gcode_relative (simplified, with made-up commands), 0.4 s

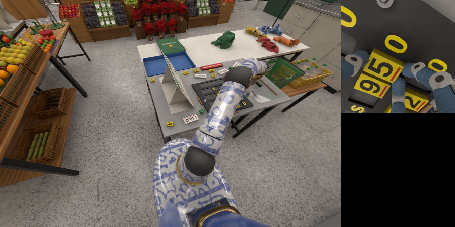R 382 -505 35, -2 1 -100, -100 1 2, 35, tips 0 -49 147, 11 7 149, -12 7 148. Base. Camera 7 130 670, 52 -17 -84, -30 -95 0

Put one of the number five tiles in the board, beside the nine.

G91 G1 X0.0 Y0.0 Z0.0 A0.0 B0.0 C0.0 S48.5
M100 (thumb) 0.0 -17.7 0.5
M100 (index) 5.3 5.6 1.4
M100 (middle) -6.4 6.3 1.3
